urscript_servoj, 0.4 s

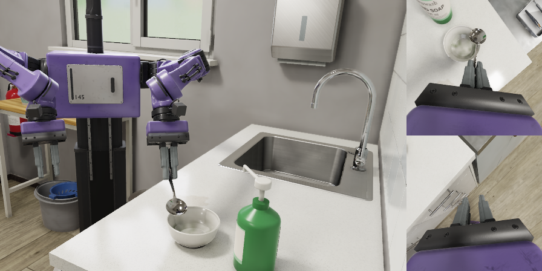R joints 120 23 52 87 85 56 32, 638 -94 1018, 44 12 -89, 23 -97 -1, 23. L joints 107 21 63 58 79 67 18, 744 182 1042, 49 0 -87, -1 -100 -1, 8. Torso joints 774. Camera 1435 57 1348, -92 27 -29, 26 96 5
servoj([2.0935, 0.4081, 0.9025, 1.5266, 1.4895, 0.9691, 0.5614]) # right
rq_move(192) # right
servoj([1.8714, 0.3742, 1.0923, 1.0069, 1.3766, 1.1686, 0.3178]) # left
rq_move(234) # left
set_torso([0.774])

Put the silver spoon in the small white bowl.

servoj([2.0937, 0.4100, 0.9022, 1.5278, 1.4894, 0.9684, 0.5611]) # right
servoj([1.7873, 0.3850, 1.0974, 0.8825, 1.4393, 1.1917, 0.1543]) # left
rq_move(255) # left
